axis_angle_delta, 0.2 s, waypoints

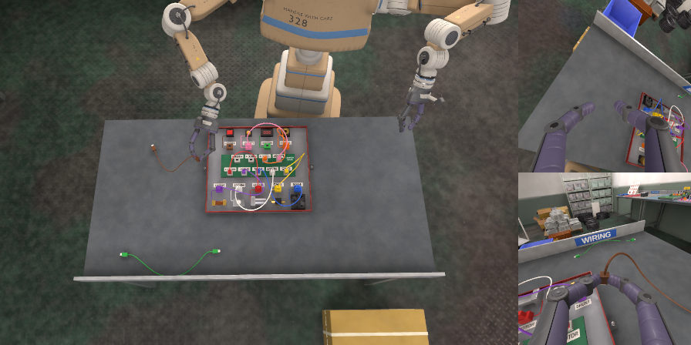R 638 -343 166, 91 -12 -41, -19 -97 -13, 7, tips 0 -13 145, 0 11 146. L 464 353 284, 59 -2 -81, 53 -74 41, 28, tips 0 22 146, 0 -22 147. Base. Camera 1115 -37 1437, -33 -6 -94, -16 99 0

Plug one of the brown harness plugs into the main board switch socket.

right position: -2.0 5.3 -1.2; rotation: -0.26 0.37 0.89 5.0; gripper: 0.0; thumb: 0.0 2.1 -1.0; index: 0.0 -3.0 -1.7
left position: 0.0 0.0 0.0; rotation: -0.73 -0.61 -0.30 0.1; thumb: 0.0 0.0 0.0; index: 0.0 -0.1 0.0
base: 0.0 0.0 0.0
